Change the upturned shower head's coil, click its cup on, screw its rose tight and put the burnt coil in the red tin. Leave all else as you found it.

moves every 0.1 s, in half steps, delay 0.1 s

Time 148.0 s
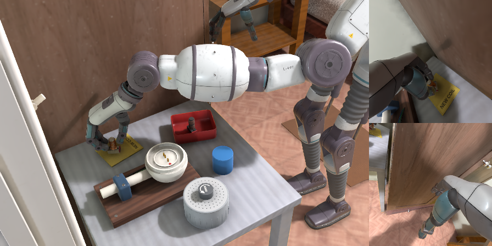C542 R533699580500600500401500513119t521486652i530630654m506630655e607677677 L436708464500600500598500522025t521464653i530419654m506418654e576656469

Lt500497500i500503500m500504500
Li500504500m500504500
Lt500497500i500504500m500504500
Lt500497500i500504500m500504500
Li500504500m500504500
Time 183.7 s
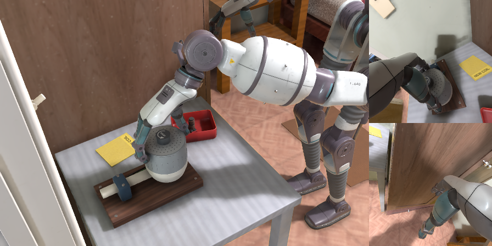C542 R533699580500600500401500513119t521486652i530630654m506630655e607677677 L476685435500600500583500556105t522504654i530377655m506380655e608662445

L499500497500536500500
L499500497500540500500t498476501i500515502m501507500
L498500496502542501500t497476501i500513502
L497500498502544501500t496476501m501507500
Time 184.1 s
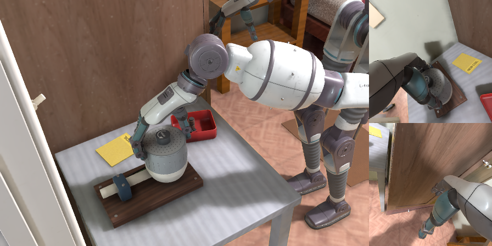C542 R533699580500600500401500513119t521486652i530630654m506630655e607677677 L476685435500600499595500531102t525503654i529380656m505382655e611659440

L498498499500546500500t495475501
L500500500500500500500t488475501
Lt482476500
hold
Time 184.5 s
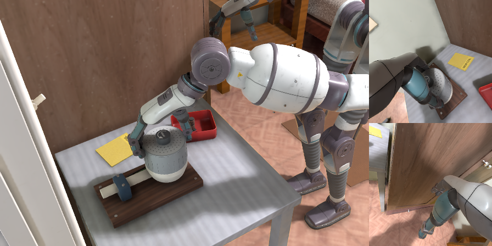C542 R533699580500600500401500513119t521486652i530630654m506630655e607677677 L476685435500600499596500526101t525502654i530379656m505381655e612658439

hold
hold
hold
L498500496500510500500t490472500i501514502m503509500
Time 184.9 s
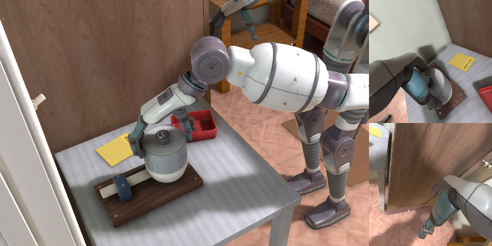C542 R533699580500600500401500513119t521486652i530630654m506630655e607677677 L476685435500600499596500526101t525502654i529380656m505381655e612658439

L497500493502514501500t490471500
L497500493502516501500t489471500i501515502
L498500496500518500500t487470500
Lt485470500
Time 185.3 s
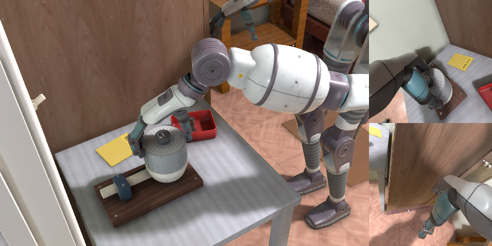C542 R533699580500600500401500513119t521486652i530630654m506630655e607677677 L476685435499600500598501521100t529502654i529380656m504383655e612657438

Lt482470500
hold
Lt480470499m504508500
Lt487478501i502510502m502506500
L499500497500508500500t495493501i501503501m501502500
L499500497500502500500t500501500i500499500m500499500
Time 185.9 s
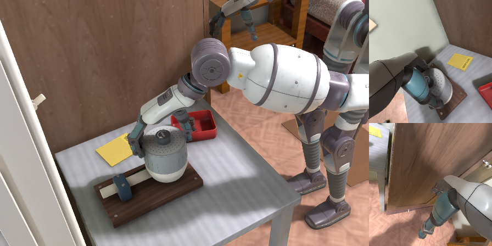C542 R533699580500600500401500513119t521486652i530630654m506630655e607677677 L476684435500600500598500522102t529503654i529380656m504382655e612657438

L498502499500500500500
L498502499500498500500i499500500m500499500
L499500497500498500500t500499500i500499500m500499500
L501498498t500501501i500497500m500497500
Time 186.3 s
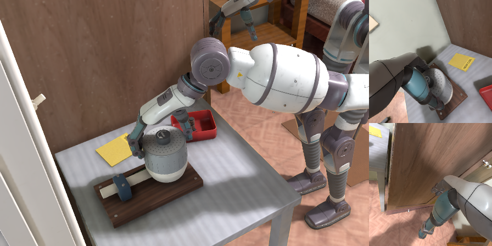C542 R533699580500600500401500513119t521486652i530630654m506630655e607677677 L476685435499600500597501525106t529506653i529378655m504381655e612658439

L500488500t497505500i500492498m500491500
L500474500t494510497i500487495m501488499
L500454500t493512495i500487494m501487497
L502438501t495508496i500493496
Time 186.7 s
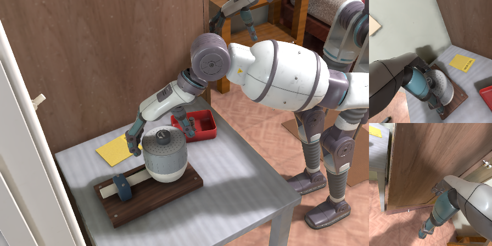C542 R533699580500600500401500513119t521486652i530630654m506630655e607677677 L476679435499600500597501524119t524516651i529369653m505369654e611656438

L509428504t498504498i500496497
L521426511i501498498
L543438521i501498498
L562448529
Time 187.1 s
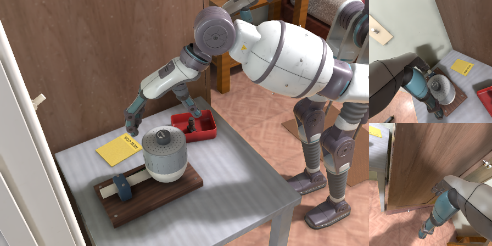C542 R533699580500600500401500513119t521486652i530630654m506630655e607677677 L481664437499600499597501524119t522519650i530370653m505365652e612653434

L571458530t499499500
L567464529501498498500
L548474522
L528486516
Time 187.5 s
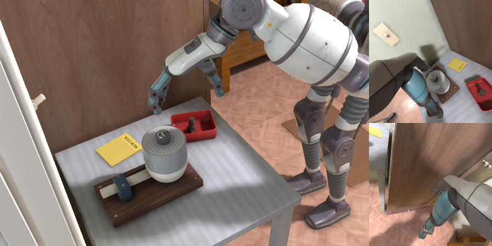C542 R533699580500600500401500513119t521486652i530630654m506630655e607677678 L495656443499600499597501525119t521518650i530371654m505365652e620654431

L513496506
hold
hold
hold
